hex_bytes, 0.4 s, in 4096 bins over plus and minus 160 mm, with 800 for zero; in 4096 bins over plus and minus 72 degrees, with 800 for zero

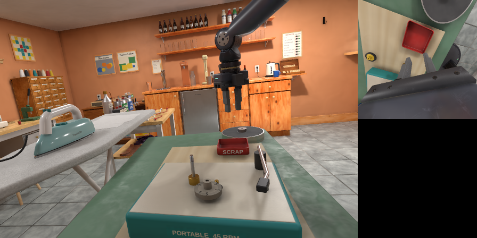R 172 127 719, 0 100 1, 92 -1 40, 34. Base. Camera 303, -2 20 98, 99 12 0

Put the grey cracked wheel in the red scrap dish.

4EA48C7FA7FE7FE6E3B1F800800800
